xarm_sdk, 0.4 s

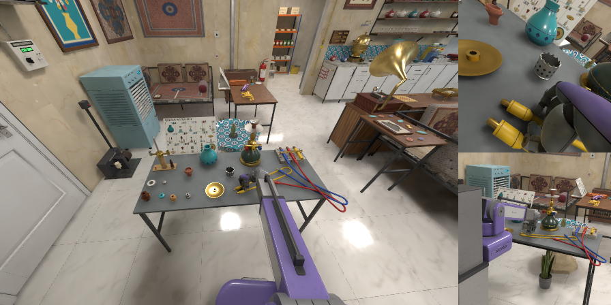R 679 118 2, -19 14 -97, 88 47 -10, 0, tips 18 32 104, 19 59 104, 6 36 87, -9 31 78, -18 32 70. Base. Camera 40 175 858, 76 4 -65, 5 -100 0
arm.set_servo_cartesian([679.2, 118.5, 1.6, -174.0, -12.0, 116.9])
arm.set_gripper_position(4)
arm.move_thumb(17.8, 32.1, 104.5)
arm.move_index(19.1, 58.9, 104.0)
arm.move_middle(6.2, 36.2, 86.6)
arm.move_ring(-8.6, 31.1, 77.9)
arm.move_little(-18.5, 32.1, 70.3)
base.move(0.0, 0.0, 0.0)

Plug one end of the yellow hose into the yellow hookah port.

arm.set_servo_cartesian([679.8, 119.1, 23.1, -174.6, -12.7, 117.0])
arm.set_gripper_position(0)
arm.move_thumb(17.7, 31.0, 104.5)
arm.move_index(20.2, 51.0, 101.9)
arm.move_middle(6.1, 36.3, 86.8)
arm.move_ring(-8.6, 30.9, 77.4)
arm.move_little(-17.4, 32.7, 70.2)
base.move(0.0, 0.1, 0.0)
